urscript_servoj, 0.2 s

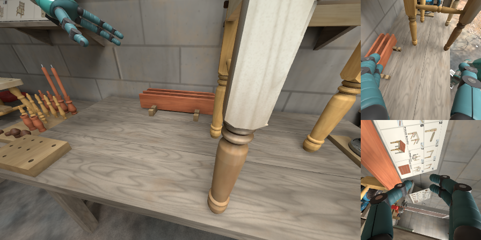R joints 104 13 -44 85 8 -95 54, 596 116 1306, 98 7 -19, 18 13 97, 35, tips 0 -27 146, 12 25 147, -12 25 147. L joints -8 55 58 106 108 -98 42, 309 495 1035, 54 -57 -62, -73 -68 -2, 126, tips 0 84 140, 12 -84 141, -12 -84 141. Torso joints 471. Base. Head 46 32. Camera 169 64 1043, 59 61 -53, 72 -70 0
servoj([1.8182, 0.2199, -0.7609, 1.4906, 0.1439, -1.6589, 0.9445]) # right
rq_move(185) # right
set_thumb([0.000, -0.027, 0.146]) # right
set_index([0.012, 0.025, 0.147]) # right
set_middle([-0.012, 0.025, 0.147]) # right
servoj([-0.1382, 0.9555, 1.0111, 1.8482, 1.8771, -1.7061, 0.7321]) # left
rq_move(0) # left
set_thumb([0.000, 0.084, 0.140]) # left
set_index([0.012, -0.084, 0.141]) # left
set_middle([-0.012, -0.084, 0.141]) # left
set_torso([0.471])
set_base([0.000, 0.000, 0.0000])
set_head([0.8014, 0.5598])

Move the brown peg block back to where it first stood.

servoj([1.8201, 0.2199, -0.7607, 1.4917, 0.1435, -1.6618, 0.9441]) # right
rq_move(184) # right
servoj([-0.3148, 0.9481, 1.0305, 1.7917, 1.8937, -1.7009, 0.5380]) # left
set_index([0.012, -0.083, 0.141]) # left
set_base([0.000, 0.000, -0.0001])
set_head([0.7992, 0.5586])
